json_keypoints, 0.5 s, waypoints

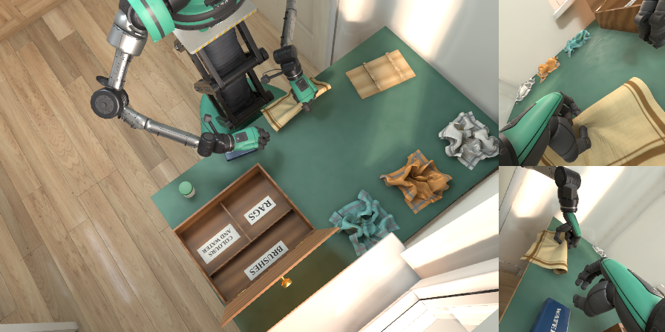R 407 -122 859, 14 36 -92, 28 88 38, 16, tips 15 31 124, 24 62 125, 6 62 125, -10 40 66, -22 39 60. L 379 89 825, 0 1 -100, -100 0 0, 4, tips 18 -32 106, 18 -58 108, 6 -45 63, -10 -43 56, -22 -42 51. Base. Camera 946 -360 2203, -34 11 -93, 59 80 -12
{"right": {"points": [390.9, -164.5, 970.2, 402.3, -137.4, 852.5, 412.4, -106.1, 866.1], "thumb": [15.1, 31.5, 123.9], "index": [23.7, 62.0, 125.0], "middle": [6.5, 62.2, 125.5], "ring": [-9.9, 40.0, 66.1], "little": [-21.6, 39.3, 59.5]}, "left": {"points": [378.7, 88.2, 944.5, 367.0, 89.2, 824.5, 391.5, 89.2, 824.6], "thumb": [17.6, -32.1, 106.2], "index": [18.2, -58.4, 108.5], "middle": [6.2, -44.8, 62.9], "ring": [-9.9, -42.8, 55.8], "little": [-21.7, -41.5, 50.7]}, "base": [0.0, 0.0, 0.000]}

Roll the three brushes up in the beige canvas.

{"right": {"points": [391.0, -164.5, 970.1, 402.3, -137.6, 852.3, 412.6, -105.8, 866.0], "thumb": [15.3, 31.2, 123.7], "middle": [6.5, 62.0, 125.4], "ring": [-9.9, 39.9, 66.1], "little": [-21.5, 39.3, 59.6]}, "left": {"points": [378.8, 88.2, 948.7, 369.3, 89.1, 828.7, 389.3, 89.2, 828.8], "thumb": [18.5, -36.8, 104.4], "index": [19.7, -49.8, 105.1], "middle": [6.2, -44.4, 63.0], "ring": [-10.0, -42.7, 55.5], "little": [-21.4, -41.5, 50.6]}}
